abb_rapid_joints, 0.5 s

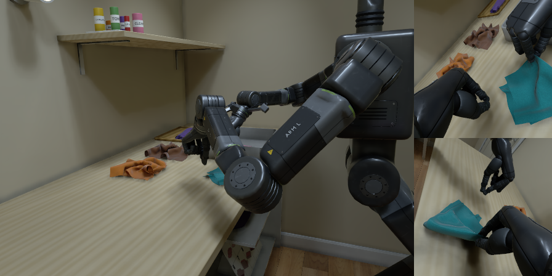R joints 57 51 -70 115 69 -50 0, 421 -96 871, 2 10 -100, 51 86 9, 0, tips 15 38 125, 17 52 126, 7 45 63, -10 43 56, -22 42 51. L joints 41 26 -42 110 42 -80 23, 462 48 883, -7 -12 -99, -84 54 0, 0, tips 14 -38 124, 18 -49 125, 6 -44 72, -10 -41 64, -21 -39 58. Torso joints 295. Base. Camera 84 926 1191, 37 -90 -24, -93 -38 -2
T_ROB_R: MoveAbsJ [57.4,50.5,-69.8,114.6,69.1,-49.5,0.3], vmax, fine, tool0;
T_ROB_R: g_MoveTo 0.0;
T_ROB_R: Set_thumb [14.9,38.1,125.4];
T_ROB_R: Set_index [16.8,52.1,125.8];
T_ROB_R: Set_middle [6.6,44.9,62.7];
T_ROB_R: Set_ring [-10.5,42.8,55.8];
T_ROB_R: Set_little [-22.0,41.5,50.8];
T_ROB_L: MoveAbsJ [40.5,25.6,-42.0,109.6,42.2,-79.9,22.5], vmax, fine, tool0;
T_ROB_L: g_MoveTo 0.0;
T_ROB_L: Set_thumb [13.7,-37.9,124.3];
T_ROB_L: Set_index [18.1,-48.7,124.8];
T_ROB_L: Set_middle [6.3,-43.7,72.0];
T_ROB_L: Set_ring [-9.7,-40.8,63.7];
T_ROB_L: Set_little [-21.2,-39.5,57.9];
Set_torso [295.2];
Set_base [0.0,0.0,0.0];

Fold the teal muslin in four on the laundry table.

T_ROB_R: Set_thumb [18.8,71.1,110.6];
T_ROB_R: Set_index [22.7,20.1,108.8];
T_ROB_R: Set_middle [6.6,44.1,63.2];
T_ROB_R: Set_ring [-9.8,42.6,55.9];
T_ROB_R: Set_little [-21.3,40.7,51.5];
T_ROB_L: MoveAbsJ [40.2,24.2,-43.4,108.6,41.0,-79.1,22.1], vmax, fine, tool0;
T_ROB_L: g_MoveTo 21.8;
T_ROB_L: Set_thumb [13.9,-19.6,124.1];
T_ROB_L: Set_index [16.0,-73.6,127.3];
T_ROB_L: Set_middle [6.3,-43.7,73.8];
T_ROB_L: Set_ring [-9.7,-40.8,64.3];
T_ROB_L: Set_little [-21.2,-39.5,58.7];
